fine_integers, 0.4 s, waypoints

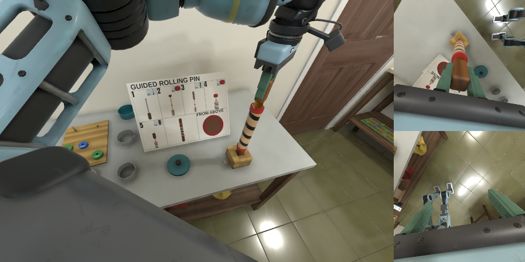R 355 -355 405, 0 0 -100, 0 -100 0, 110. L 564 18 350, 0 0 -100, -96 29 0, 26. Base. Head 25 48. Camera 176 33 572, 61 28 -74, 42 -91 0
35482,-35520,40515,-31409,-11,-36,11000,56382,1762,35030,-18688,25230,10,2636,0,0,0,4351,8366

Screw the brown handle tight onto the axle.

35453,-35515,40542,-31408,-12,-37,11000,56376,1767,35035,-5244,30953,9,1633,-8,16,1,4341,8364
